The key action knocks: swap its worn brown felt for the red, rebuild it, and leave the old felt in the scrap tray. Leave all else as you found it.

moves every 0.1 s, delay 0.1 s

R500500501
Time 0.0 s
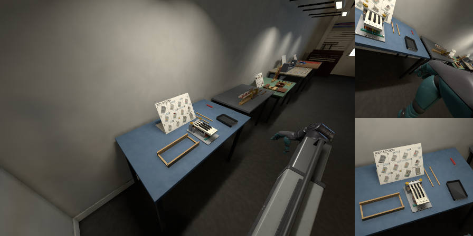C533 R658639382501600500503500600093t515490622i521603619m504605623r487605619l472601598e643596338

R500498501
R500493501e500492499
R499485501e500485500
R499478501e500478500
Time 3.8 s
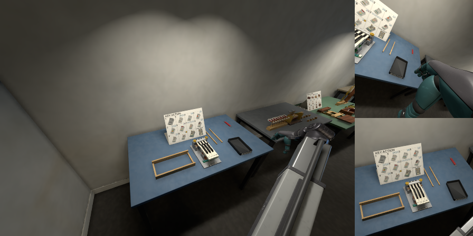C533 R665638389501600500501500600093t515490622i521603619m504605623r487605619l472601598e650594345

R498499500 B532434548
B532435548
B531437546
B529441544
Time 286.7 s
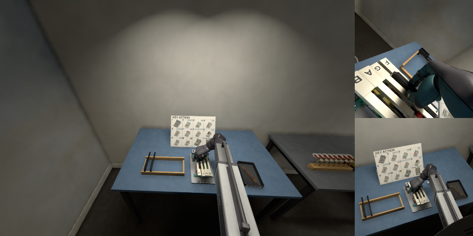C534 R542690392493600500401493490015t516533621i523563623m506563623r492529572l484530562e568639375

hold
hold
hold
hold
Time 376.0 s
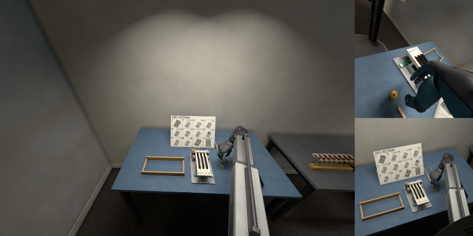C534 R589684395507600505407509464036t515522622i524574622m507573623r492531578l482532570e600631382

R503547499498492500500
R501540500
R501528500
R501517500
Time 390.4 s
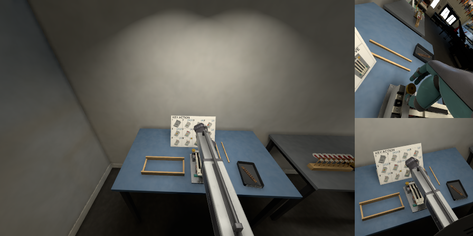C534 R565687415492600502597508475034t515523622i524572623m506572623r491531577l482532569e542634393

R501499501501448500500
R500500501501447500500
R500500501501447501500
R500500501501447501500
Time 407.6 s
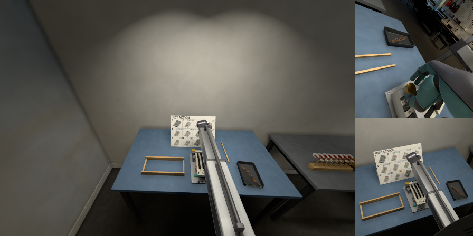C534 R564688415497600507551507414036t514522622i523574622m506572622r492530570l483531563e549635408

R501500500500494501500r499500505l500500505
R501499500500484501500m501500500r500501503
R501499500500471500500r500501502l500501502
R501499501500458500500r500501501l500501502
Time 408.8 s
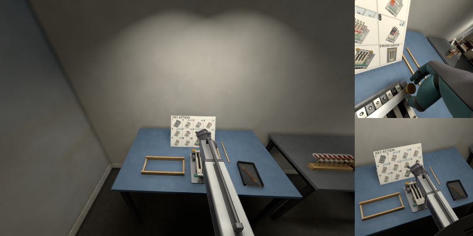C534 R564688415493600495587508549034t515523622i524572623m507572622r491531578l482532570e546634376

R500500501501448501500
R501500501501447501500
R501499500501447502500
R501499501501447502500
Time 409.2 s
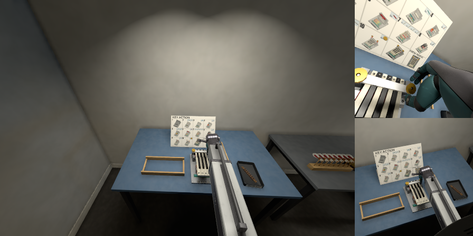C534 R564688415499600491529509595034t515523622i524572623m507572622r491531578l482532570e558634368

R500499501501447502500
R500499501501448502500
R500499500500448502500
R500500500500447502500
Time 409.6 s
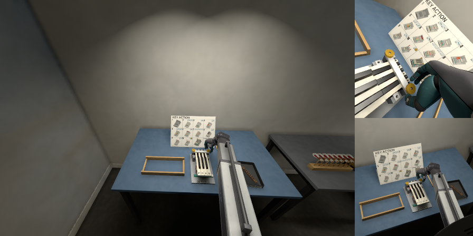C534 R564687415505600493455508589034t515523622i524572623m507572622r491531578l482532570e572634372

R500500501500447502500
R500500500499447501500
R501499500499447501500
R501499500499447501500
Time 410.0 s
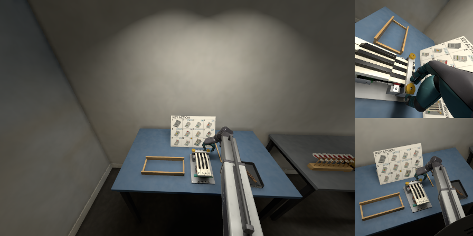C534 R564687415509600498406509533034t515523622i524572623m507572622r491531578l482532570e581634386

R501500500499447501500
R501500500499447500500
R501500500498453500500
R500501500498463500500
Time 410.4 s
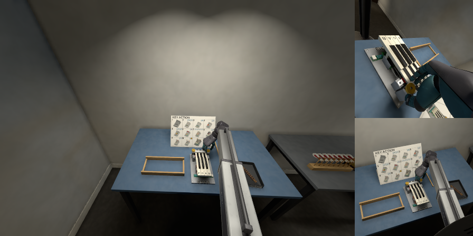C534 R564687415508600505409509459034t515523622i524572623m507572622r491531578l482532570e579634403

R500501500499476500500
R500501500499489500500
hold
hold
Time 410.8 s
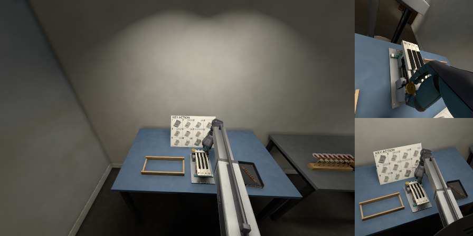C534 R564688415506600506431508428034t515523622i524572623m507572622r491531578l482532570e574635410

hold
Rt500504500m500497501
Rt500505500i500498501m500496501
Rt500505500m500496500
Rt500505500i500497500m500494500
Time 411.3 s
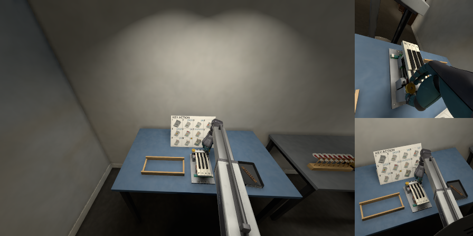C534 R564688415506600506431508428030t515526622i523572623m507570623r491531578l482532570e574635410

Rt501500500i500494500m500494500
Rt500499500i500492500m500495500
Rm500499500
Ri500493499
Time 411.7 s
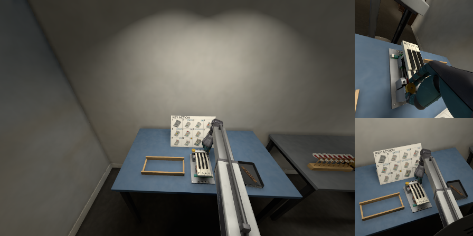C534 R564688415506600506431508428024t515526622i524566623m507565624r491531578l482532570e574635410

Rt501506498i500497499m499496498
Rt501514496i499494499m499492497r500499496l501500497
Rt502521493i498490498m499488496l502499496
Rt502522492i498488497m500488495r500499496
R501499501500506500500t501515495i499491498m500491497r500499496l502500496
R501500501500516500500r500499496l502500496
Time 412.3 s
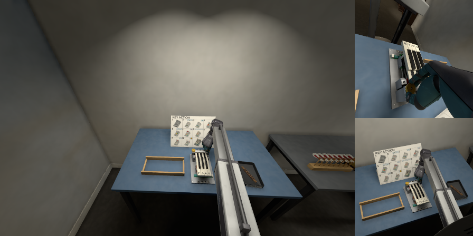C534 R564688415506600505431508428019t515528622i524562623m506563623r491530575l483531567e574635410

R501500501500529500500t501516495i498491498m499490496r500499496
R500500502500542500500t502518494i498490497m499489495r500499496l501499496
R501500502500550500500t503520493i498489497m499488495r500499496l500499496
R501500502501553500500t503521493i498488497m499487495r500499496
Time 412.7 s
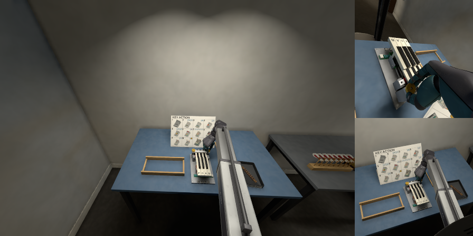C534 R564688415508600503409508459020t514528622i524562623m506563623r492529571l484531562e579635404

R501500501501554500500t503521492r500499496l500500498
R501500501501553500500r500500496l500501498
R501500501501553500500
R502500501501553500500
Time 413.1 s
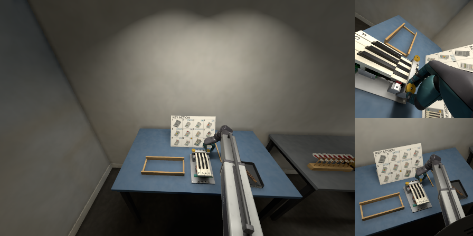C534 R564688415508600497406509534019t514528622i524561623m506563623r492528567l483530558e581635387

R502500501501553500500t503522492m500488495r500500497
R502500501501553500500
R502500500500553499500
R502500500500553499500
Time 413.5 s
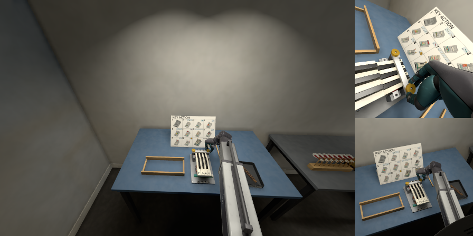C534 R564688415503600493456508590019t514528622i524561623m506563623r492528565l483531557e573634372

R502500500501553499500
R501501499501553499500
R501501499500552499500
R501501499499553499500
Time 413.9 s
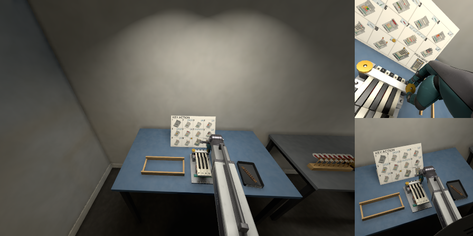C534 R565688415497600493530508595019t514528622i524561623m506563623r492528565l483531556e559634367

R501501499499553499500
R501501499500553498500
R501501499499553498500t505522492r500501498
R500500499499553499500
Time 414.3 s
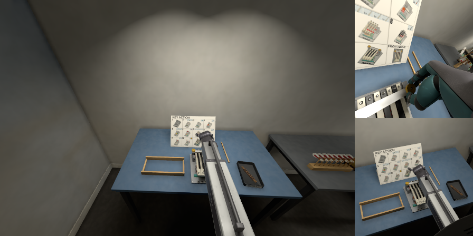C534 R565688415493600497587508548019t514528622i524561623m506563623r492528565l483531556e546634375

R500500499499554499500
R500501500499553500500
R500501500499553500500
R500500500499553500500
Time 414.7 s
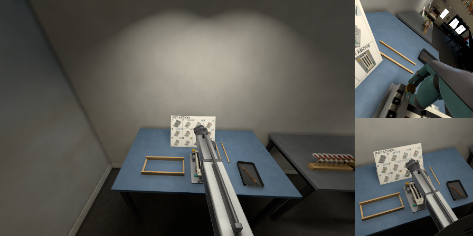C534 R565688415493600503596508474019t514528622i524561623m506563623r492529564l483531556e542635392

R499500500498547500500
R499500501498538500500
R500500501499524500500
hold
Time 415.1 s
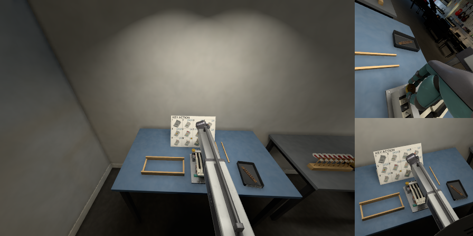C534 R565688415496600507559508420019t513529622i525561623m506563623r492529564l483531556e547635407

R500500501500503501500t508521492i497489497
hold
hold
hold
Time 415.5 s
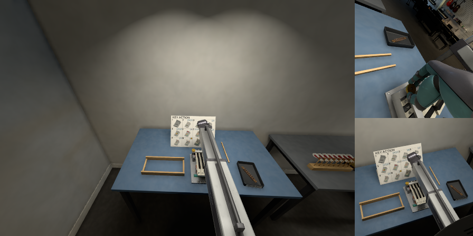C534 R565688415497600507551508414019t512529621i524561623m506563623r492529564l483531556e549635408

Rt504511497i499494499m500493498r500500499
Rt499500500i501500500m501500500r500500501l499500500
Rt500499500i500501500m500501500r499500500l499500500
Rr500500499l501500500
Rt501499499i499501500m499500499r500500499l501500500
R500500500t501499500m500500499
Rt501495500i499505500m500505499r500500501l500500501
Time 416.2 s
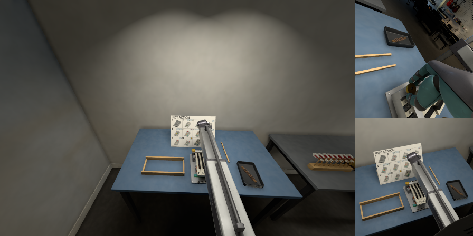C534 R565688415496600507551508414023t512527621i524563623m506566623r492529564l483531556e549635408

Rt501493500i500512499m500509499r500501507l500500506
Rt502495501i499513499m500507500r500501506l500500510
Rt502499500i500507499m500503500l500499508
R501498500i500501500r499501503l500501505
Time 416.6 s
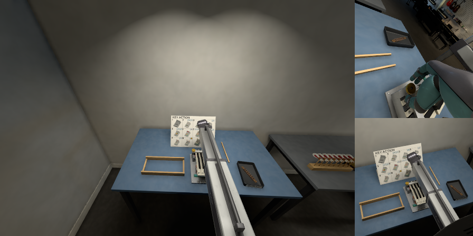C534 R565688415496600507551508414039t514521622i524575623m506574623r492530570l483531563e549635408

R501492500500497500500t501501500i500498500r499501503l500502504
R501484500500494500500r499501503l500502504
R503475499499490500500i500499500r500501503
R507468496499487500500r500501503
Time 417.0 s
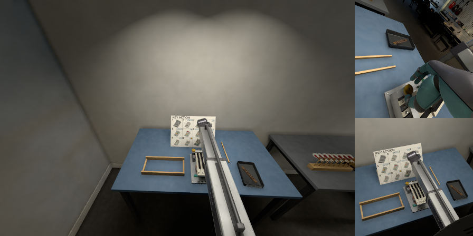C534 R565683415496600507556508418037t515522622i524574622m506574623r491531575l482532567e548632407

R518468490499485499500r500500502l500500502
R529472483499484499500
R536477478499483498500r500500501
R539478476499482498500l501500502
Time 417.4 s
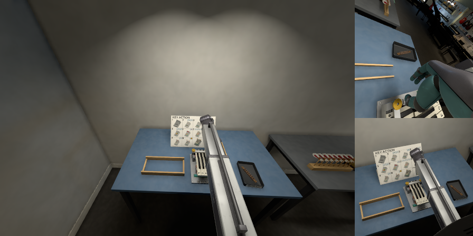C534 R573670409495600504573506432037t515522622i524573623m506573623r492531577l481532569e551621400

R540478475499482498500
R541478475499483498500
R540479475499483497500
R539480476499483497500
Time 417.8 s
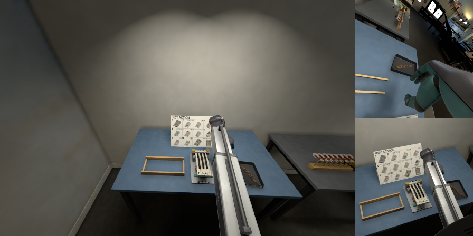C534 R590661398497600502588504453037t515522622i524573623m506573623r492532578l482532571e561614385

R534482479499485497500
R529485483499488498500
R520490488500491498500
R513494493500495499500
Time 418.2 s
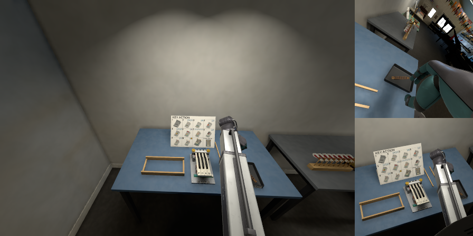C534 R603654390500600500596500472037t515522622i524574623m506573623r492532578l482532571e570608371

R506497497500498499500
hold
hold
hold
Rt500496500i500504500m500504500
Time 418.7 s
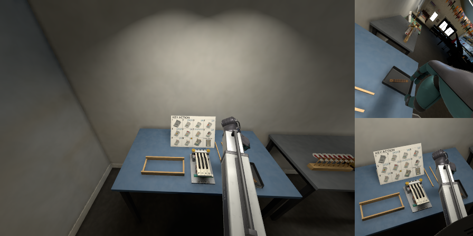C534 R606653388501600500597499475037t515522622i524573623m506573623r492532578l482532571e572607368

Rt500492500i500508500m500508500
Rt500489500i500510500m500511500
Rt500488500i500511500m500511500
Rt500489500i500510500m500511500
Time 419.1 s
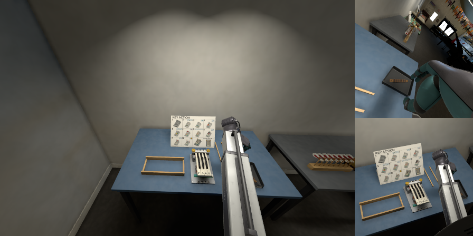C534 R606653388501600500597499475054t515513622i524582623m506583623r492532578l482532571e572607368

Rt500489500i500511499m500511500
Rt500489500i500511498m500511500
Rt500488500i500510497m500511500
Rt500489500i500510497m500511500
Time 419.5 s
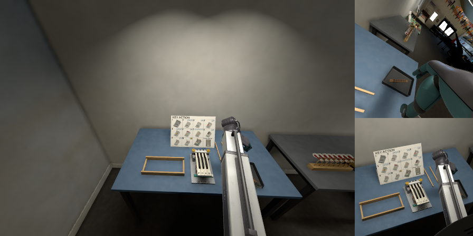C534 R606653388501600500597499475082t515499622i524596621m507596623r492532578l482532571e572607368

Ri500506498m500507500
hold
hold
hold
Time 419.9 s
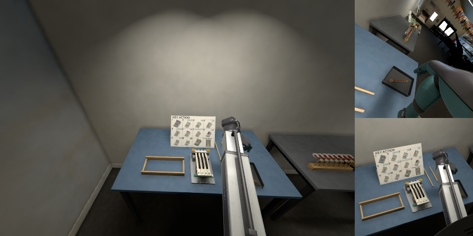C534 R606653388501600500597499475093t515490622i524603619m507605623r492532578l482532571e572607368

hold
hold
hold
hold
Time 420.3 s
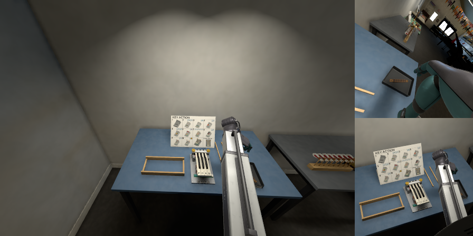C534 R606653388501600500597499475093t515490622i524603619m507605623r492532578l482532571e572607368

hold
hold
hold
hold
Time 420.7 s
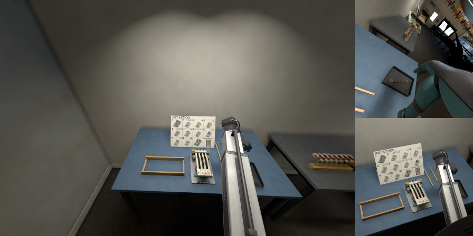C534 R606653388501600500597499475093t515490622i524603619m507605623r492532578l482532571e572607368

done
